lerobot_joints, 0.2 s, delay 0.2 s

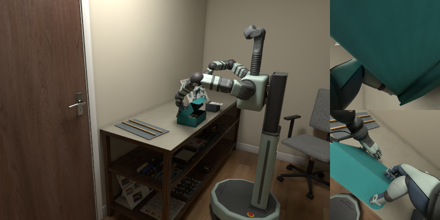R joints 115 36 78 110 66 -8 -6, 463 -79 976, -36 29 -89, 93 4 -37, 71, tips 12 -3 104, 17 81 105, 3 81 105, -11 82 102. L joints 105 18 42 78 8 -19 -103, 588 48 839, 25 2 -97, -8 100 0, 77, tips 12 7 104, 18 -84 105, 3 -83 105, -11 -84 102. Torso joints 702. Base. Camera -178 1650 1413, 47 -83 -29, -87 -50 2
{"right_j1.pos": 114.9, "right_j2.pos": 35.9, "right_j3.pos": 77.7, "right_j4.pos": 110.0, "right_j5.pos": 66.4, "right_j6.pos": -7.9, "right_j7.pos": -6.2, "right_grip.pos": 88, "right_thumb_x.pos": 12.5, "right_thumb_y.pos": -2.7, "right_thumb_z.pos": 104.5, "right_index_x.pos": 17.5, "right_index_y.pos": 81.0, "right_index_z.pos": 105.3, "right_middle_x.pos": 3.1, "right_middle_y.pos": 81.0, "right_middle_z.pos": 105.2, "right_ring_x.pos": -10.8, "right_ring_y.pos": 82.3, "right_ring_z.pos": 102.3, "left_j1.pos": 104.6, "left_j2.pos": 18.3, "left_j3.pos": 42.3, "left_j4.pos": 78.1, "left_j5.pos": 7.5, "left_j6.pos": -19.4, "left_j7.pos": -102.9, "left_grip.pos": 96, "left_thumb_x.pos": 12.3, "left_thumb_y.pos": 6.5, "left_thumb_z.pos": 104.4, "left_index_x.pos": 17.7, "left_index_y.pos": -83.8, "left_index_z.pos": 105.3, "left_middle_x.pos": 3.0, "left_middle_y.pos": -83.1, "left_middle_z.pos": 105.0, "left_ring_x.pos": -10.6, "left_ring_y.pos": -83.7, "left_ring_z.pos": 102.5, "t1.pos": 702.3, "forward.pos": 0.0, "left.pos": 0.0, "turn_left.pos": 0.0}

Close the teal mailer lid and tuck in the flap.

{"right_j1.pos": 113.9, "right_j2.pos": 33.0, "right_j3.pos": 77.1, "right_j4.pos": 120.6, "right_j5.pos": 63.9, "right_j6.pos": 7.6, "right_j7.pos": 3.0, "right_grip.pos": 88, "right_thumb_x.pos": 12.6, "right_thumb_y.pos": -2.6, "right_thumb_z.pos": 104.5, "right_index_x.pos": 17.5, "right_index_y.pos": 80.7, "right_index_z.pos": 105.3, "right_middle_x.pos": 3.7, "right_middle_y.pos": 81.5, "right_middle_z.pos": 105.1, "right_ring_x.pos": -10.7, "right_ring_y.pos": 82.1, "right_ring_z.pos": 102.4, "left_j1.pos": 104.6, "left_j2.pos": 18.4, "left_j3.pos": 42.3, "left_j4.pos": 78.3, "left_j5.pos": 7.5, "left_j6.pos": -19.2, "left_j7.pos": -102.8, "left_grip.pos": 94, "left_thumb_x.pos": 14.3, "left_thumb_y.pos": 4.5, "left_thumb_z.pos": 104.4, "left_index_x.pos": 17.9, "left_index_y.pos": -82.9, "left_index_z.pos": 105.4, "left_middle_x.pos": 3.1, "left_middle_y.pos": -82.8, "left_middle_z.pos": 105.0, "left_ring_x.pos": -10.6, "left_ring_y.pos": -83.3, "left_ring_z.pos": 102.4, "t1.pos": 702.2, "forward.pos": 0.0, "left.pos": 0.0, "turn_left.pos": 0.0}
